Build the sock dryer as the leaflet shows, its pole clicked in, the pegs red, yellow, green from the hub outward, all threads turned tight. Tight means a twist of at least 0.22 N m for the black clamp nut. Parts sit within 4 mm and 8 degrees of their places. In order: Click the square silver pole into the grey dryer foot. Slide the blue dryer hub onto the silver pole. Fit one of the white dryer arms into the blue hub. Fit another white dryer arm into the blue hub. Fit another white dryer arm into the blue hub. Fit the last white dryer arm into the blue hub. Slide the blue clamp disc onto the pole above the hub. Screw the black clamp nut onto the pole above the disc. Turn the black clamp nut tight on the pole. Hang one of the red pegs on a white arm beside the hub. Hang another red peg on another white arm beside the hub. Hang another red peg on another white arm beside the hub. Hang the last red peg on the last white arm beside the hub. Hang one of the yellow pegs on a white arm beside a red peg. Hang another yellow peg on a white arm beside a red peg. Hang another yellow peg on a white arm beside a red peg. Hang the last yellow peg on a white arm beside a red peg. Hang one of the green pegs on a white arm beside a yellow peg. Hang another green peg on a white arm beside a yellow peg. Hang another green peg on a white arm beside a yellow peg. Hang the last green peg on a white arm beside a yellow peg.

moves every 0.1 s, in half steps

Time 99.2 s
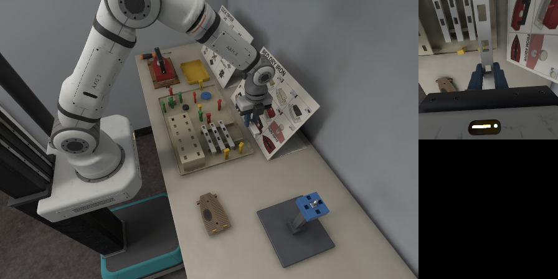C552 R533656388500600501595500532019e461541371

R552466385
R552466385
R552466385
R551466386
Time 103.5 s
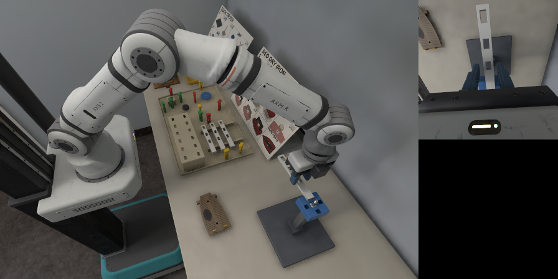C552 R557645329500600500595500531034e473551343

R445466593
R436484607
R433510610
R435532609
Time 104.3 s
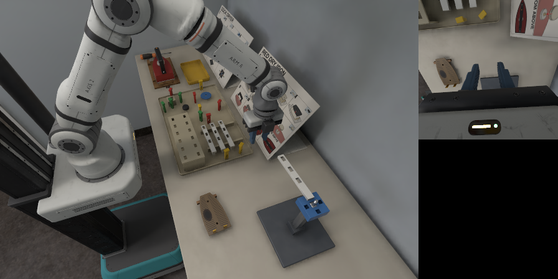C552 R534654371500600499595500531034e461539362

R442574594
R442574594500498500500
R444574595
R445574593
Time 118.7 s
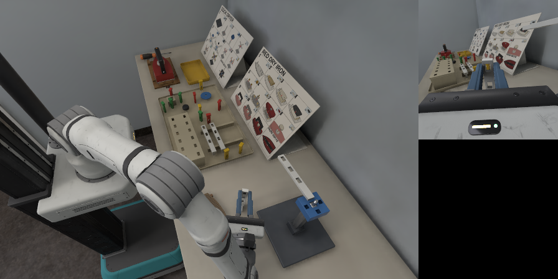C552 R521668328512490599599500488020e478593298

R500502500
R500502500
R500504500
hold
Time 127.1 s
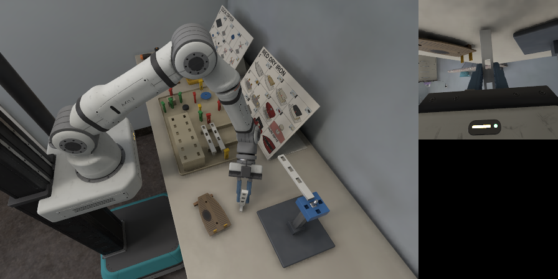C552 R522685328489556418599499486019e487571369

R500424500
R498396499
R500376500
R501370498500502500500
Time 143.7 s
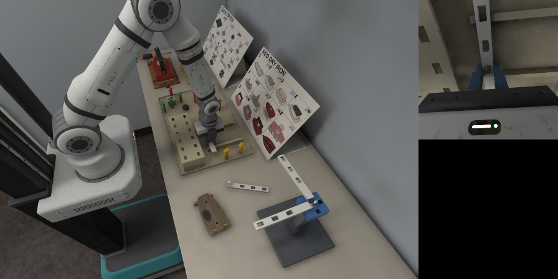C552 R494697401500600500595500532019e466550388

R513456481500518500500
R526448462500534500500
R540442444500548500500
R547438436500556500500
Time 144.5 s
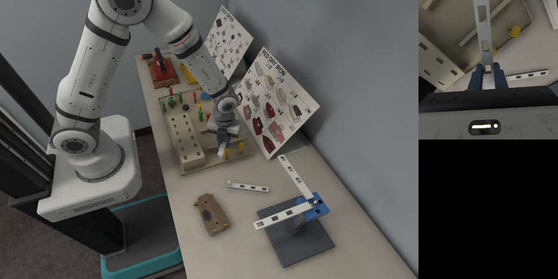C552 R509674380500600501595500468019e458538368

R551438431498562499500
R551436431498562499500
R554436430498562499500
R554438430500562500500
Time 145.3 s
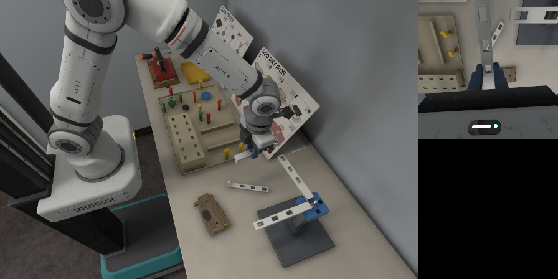C552 R528649352500600501539501408019e454534353

R551438431500562500500
R551438431500562500500
R552438429500562500500
R554442428500562500500
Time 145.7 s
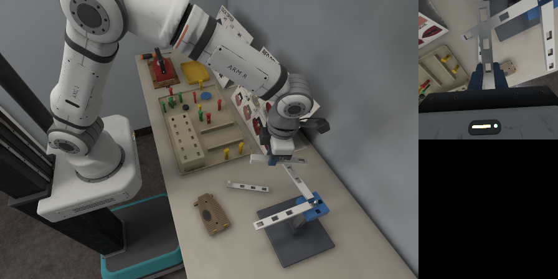C552 R539634336500600501490501400019e456536347

R557446426498564499500
R558452423497564501500
R559462419500566500500
R562474418500566500500
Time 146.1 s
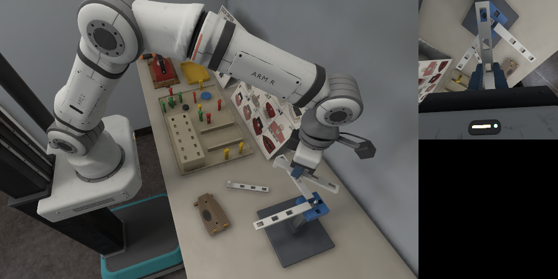C552 R549625322500600500452500412019e463543340

R563488416500566500500
R563502416498564499500
R560526417498560499500
R555546426498554499500
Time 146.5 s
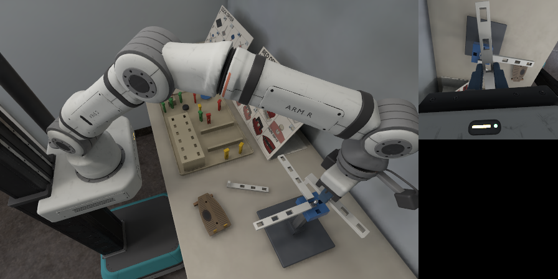C552 R563624302500600500415500447019e475557331

R543570441500544500500
R533582460500530500500
R516574478498516499500
R507552492499506497500
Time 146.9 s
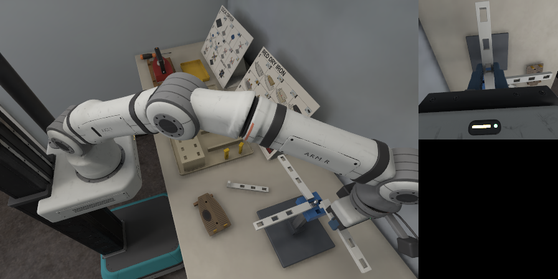C552 R570640293499600500405499469019e483572325

R500524500
hold
hold
R500500500
hold
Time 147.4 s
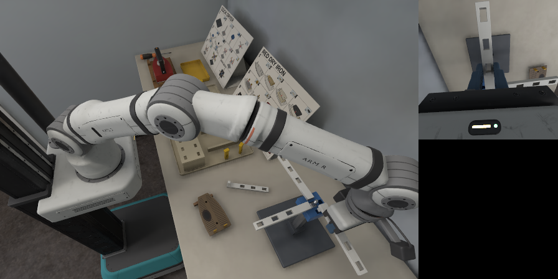C552 R570643293500600500405500469019e483572325

R497506501496500499500
R497510503492502497500
R496514505
R499514502496500499500
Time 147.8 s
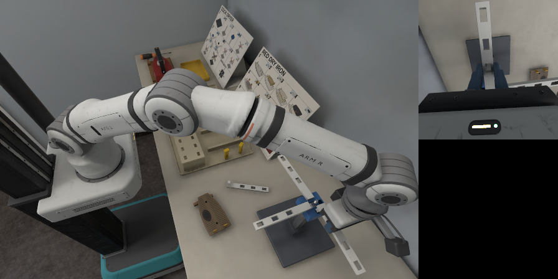C552 R570644293501600497405501470019e483570326

R501512498
hold
hold
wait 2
R500506500
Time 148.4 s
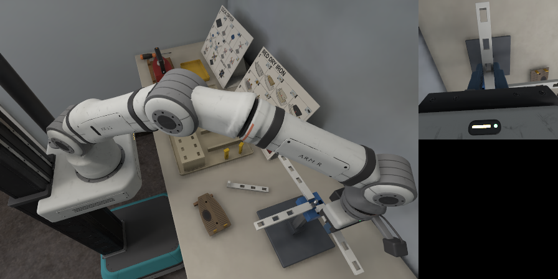C552 R569645293502600497405501470019e483570326

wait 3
R498506499
hold
hold
R499506497
hold
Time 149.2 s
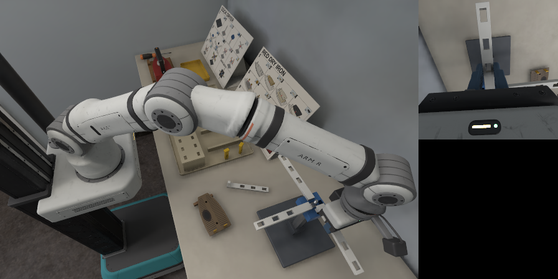C552 R569645293502600497405501470019e483570326

R501506496
hold
hold
hold
R500504500
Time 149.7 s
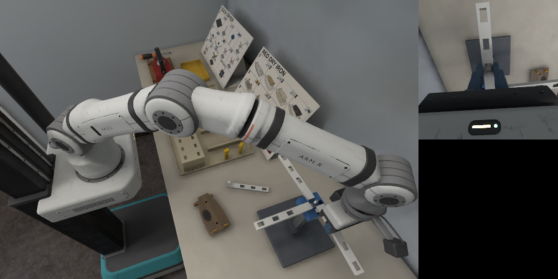C552 R570645293502600497405501470019e483570326

R502504501
R501504503
hold
R497506501
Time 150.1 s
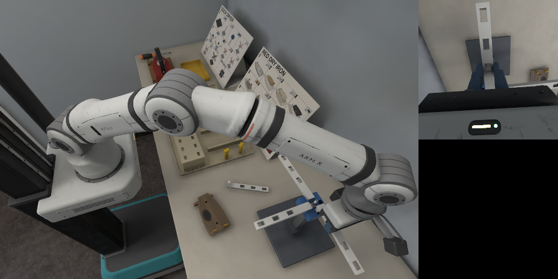C552 R570645293502600497405500470019e483570326

hold
R497506501
R497506501
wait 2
R496506499
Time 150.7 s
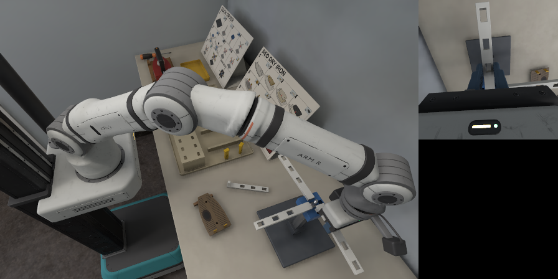C552 R569645293502600497405501470019e482569326

R497506497
hold
R499506496
R502506494
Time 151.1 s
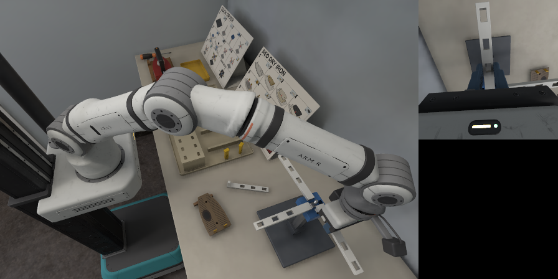C552 R569645293502600497405501470019e482569326

R504506495
hold
hold
hold
R502504501
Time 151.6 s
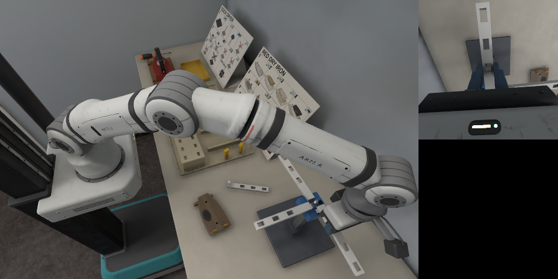C552 R570645293502600497405501470019e483570325

R503504503
R501504504
R498504506
R496506505
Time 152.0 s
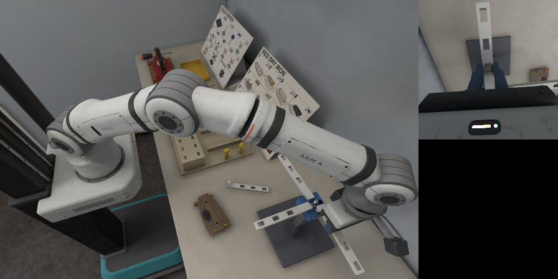C552 R570645293502600497405501470019e483570326

R495506502
R496506501
hold
hold
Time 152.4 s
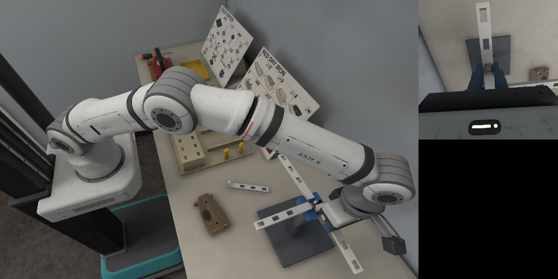C552 R569645294502600497405501470019e482569326

R497506497
R496506494
R498506493
R501506492
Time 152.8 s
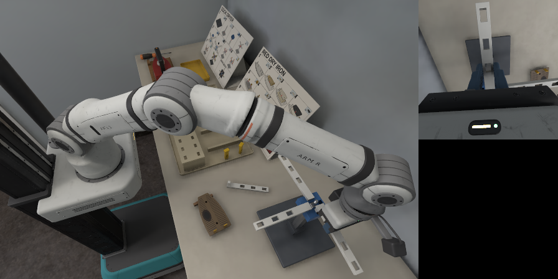C552 R569645293502600497405501470019e482569326

R504506493
hold
R503504499
R503504499
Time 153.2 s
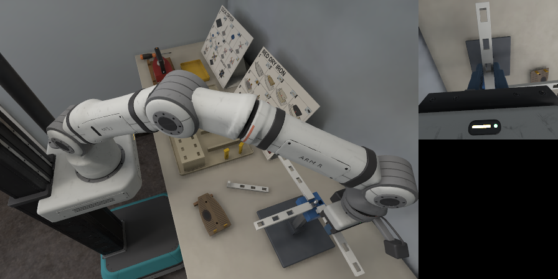C552 R570645292502600497405501470019e483570325

hold
hold
R501504503
R502504505
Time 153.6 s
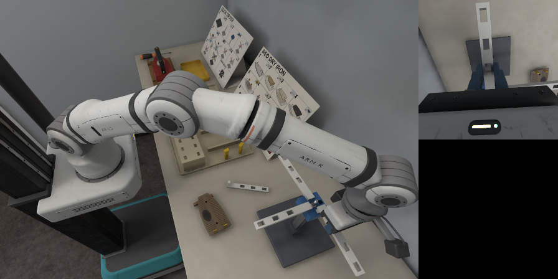C552 R570645293501600497405500470019e483571325

R502504507
R497504508
R494506506
R493506502
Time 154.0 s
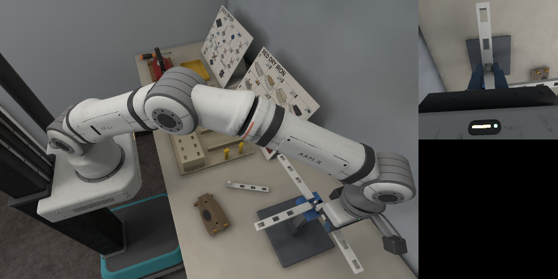C552 R570645294502600497405501470019e483569326

hold
hold
hold
R497506497
R496506494
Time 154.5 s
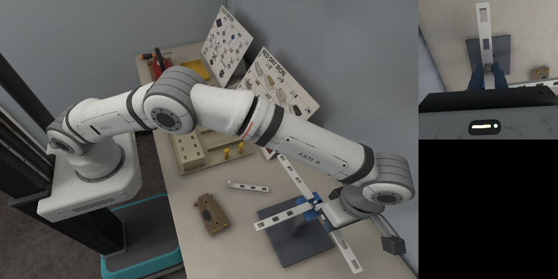C552 R569645294502600497405501470019e482569326

R497506490
R501506490
R505506491
R506506496
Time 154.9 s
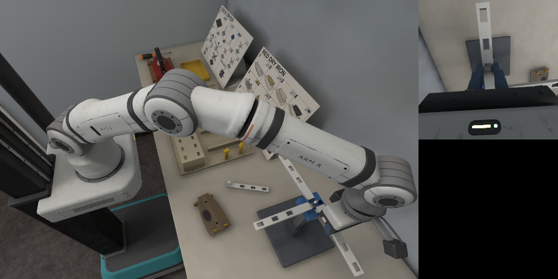C552 R569645292502600497405501470019e483570325

hold
hold
R500498500
hold
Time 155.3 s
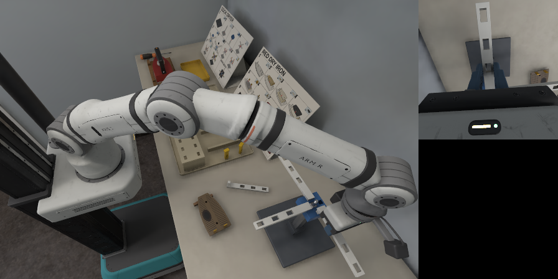C552 R570646292502600496405500470019e483571325

hold
R500508500
R500518500
R498524499
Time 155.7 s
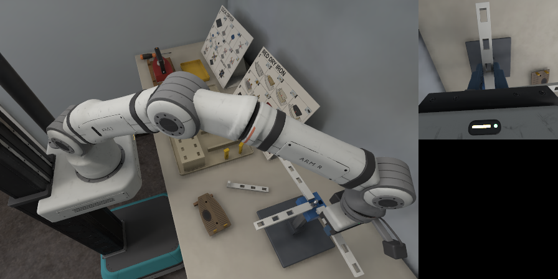C552 R570648292502600496405500470019e483571325

R498522499
hold
R501510498
hold
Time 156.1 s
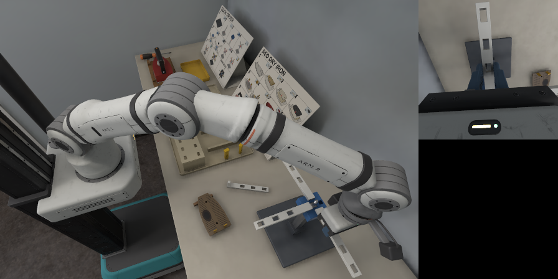C552 R570649292502600497405501470019e484572325

hold
R500508500496500499500
R500504500492500499500
R500502500490498499500
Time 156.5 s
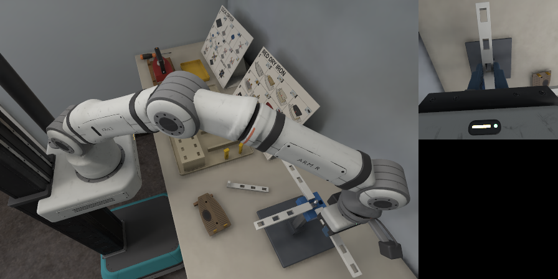C552 R570649292502600496405501470019e483571326

R500500500490498499500
R500494500491498497500
R500492500491498497500
R500496500
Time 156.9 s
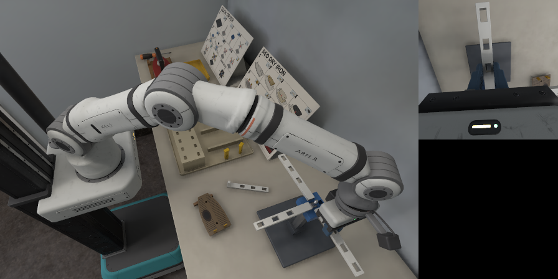C552 R570649293504599489405500468019e482568328

R500502500496500499500
R500504500
hold
hold
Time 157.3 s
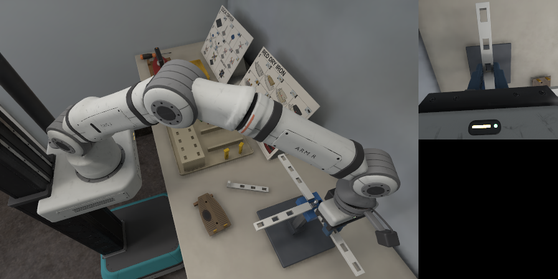C552 R570649293504599486405500468019e482567329

R500500500500500500511
hold
hold
hold
hold
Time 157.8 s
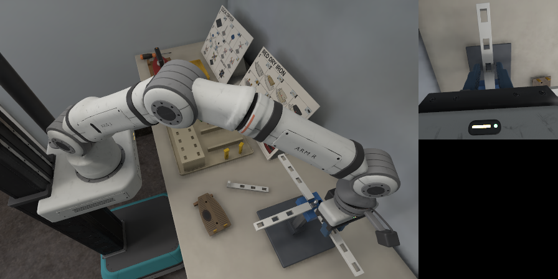C552 R570649293504599486405500468030e482567329

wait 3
R500482500
R497464503500498500500
R485446518501492503500
R467442540503482503503
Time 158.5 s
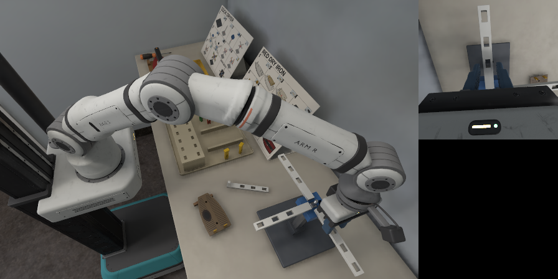C552 R569643294504599487406499466030e480564330

R445454568502468505500
R425474591504456508500
R416496604504450508500
R416512604506448508500
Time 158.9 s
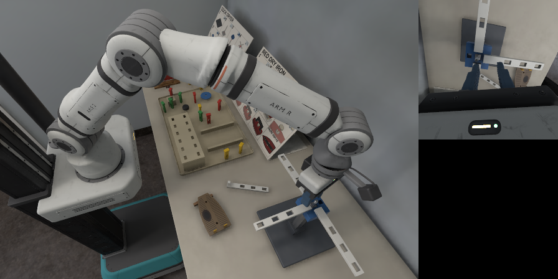C552 R556637311504599490419497441033e469548338

R416528603506446506500
R420542599506446506500
R424562592506446506500
R431578584506448506500
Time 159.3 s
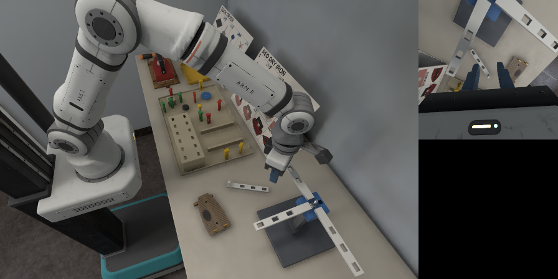C552 R540646332502600494447497415033e460539347

R441594573506452506500
R449604563507458504500
R460616550506466502500
R471622536504476501500
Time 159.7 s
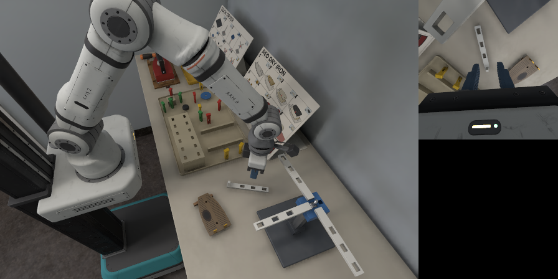C552 R531664344500600498473499404033e465542351

R479624525504484501500
R487616514502490501500
R494588506
R497556503500498500500
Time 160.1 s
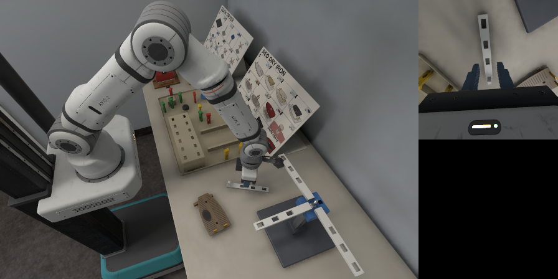C552 R527688349500600500484500401033e476554352

R499526502
hold
hold
hold
hold
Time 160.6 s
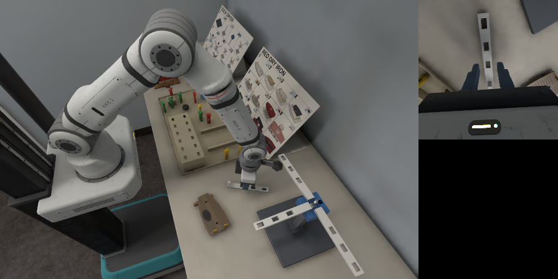C552 R527693349500600500484500401033e478556352

R500510500
R497520501
R497536501
R497542501
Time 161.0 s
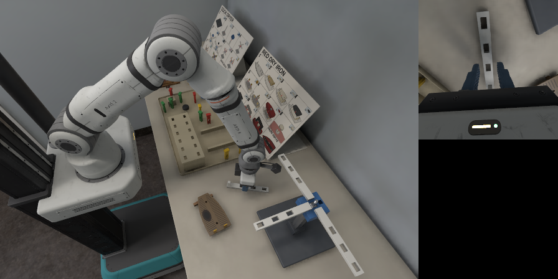C552 R527699349500600500484500401033e480558352

R499538502
R499526502
hold
hold
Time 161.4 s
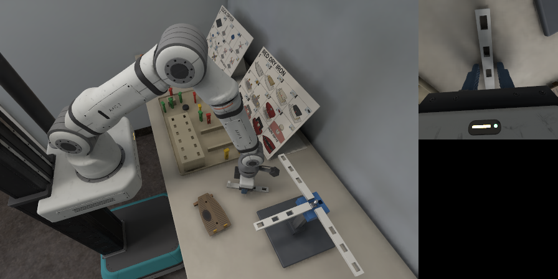C552 R527703350500600500484500401033e483563352

R500500500
R500500500500500500467
hold
hold
hold
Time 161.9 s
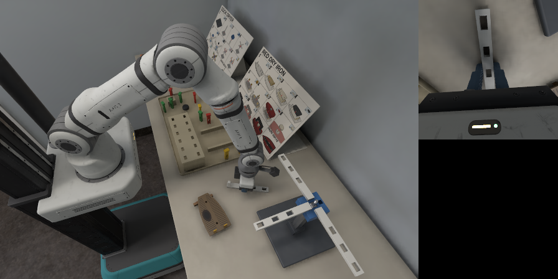C552 R527703350500600500484500401020e483563352

hold
hold
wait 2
R500484500
R497466501
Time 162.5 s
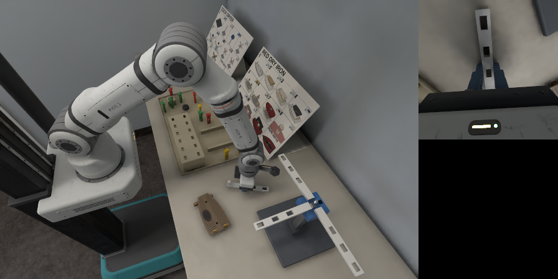C552 R527701350500600500484500401019e483562352

R488446517500508500500
R474436540500518500500
R460432567500530500500
R446436583500540500500
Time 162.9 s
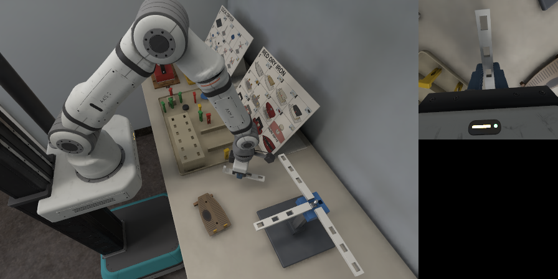C552 R521689359500600500469500405019e475552357

R441440594500546500500
R437442597500546500500
R437446599499546502500
R437450599499548502500
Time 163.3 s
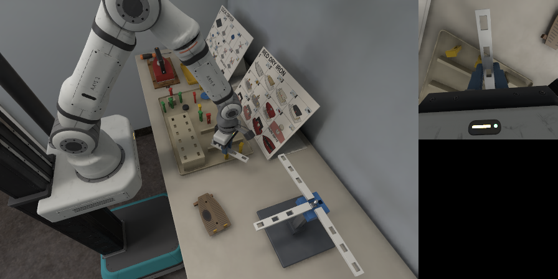C552 R509677380500600499440500420019e462541368

R436462601502550501500
R435478603502552501500
R437512599500552500500
R443546593499552502500
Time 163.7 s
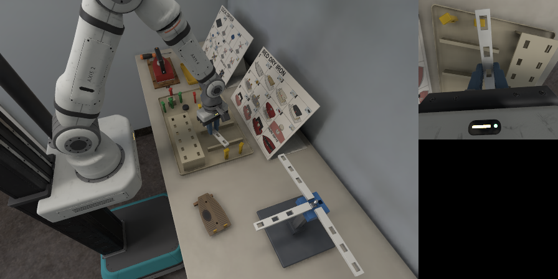C552 R496676400501600499415500447019e453537379

R453574577502544501500
R465582560502536501500
R478570535502524501500
R490550518500512500500
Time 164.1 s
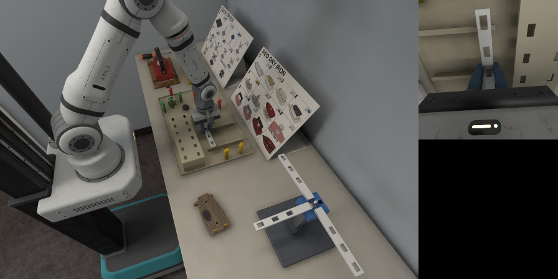C552 R490690411500600500405500468019e458545391

R496526505
hold
hold
hold
R500506500
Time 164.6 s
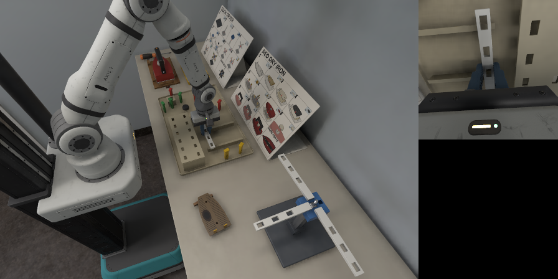C552 R490692412500600500405500468019e460548393

R499514502
R499520502
R497518501500500500521
R497512501
